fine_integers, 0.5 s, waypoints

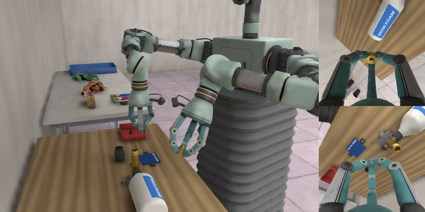R 499 -85 1036, 0 0 -100, 100 -2 0, 7, tips 0 -11 145, 10 6 146, -10 6 146. L 541 222 1081, 50 1 -87, -62 -69 -37, 18, tips 0 17 146, 15 -9 146, -14 -9 146. Base. Camera 968 776 1433, -51 -80 -31, -84 54 -1
49915,-8508,103560,-22431,-21977,33,707,0,-1128,14526,965,586,14575,-1037,611,14559,54067,22235,108117,-26194,11143,-6963,1783,0,1681,14602,1497,-875,14630,-1403,-885,14623,0,0,0

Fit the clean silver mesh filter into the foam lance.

55901,-2920,102235,-21580,-22799,88,1429,0,908,13280,-1658,-915,12548,1596,-888,12518,54091,22300,108101,-26208,11157,-6853,378,100,-43,13753,-1484,460,12557,1458,355,12632,-38,-33,-1
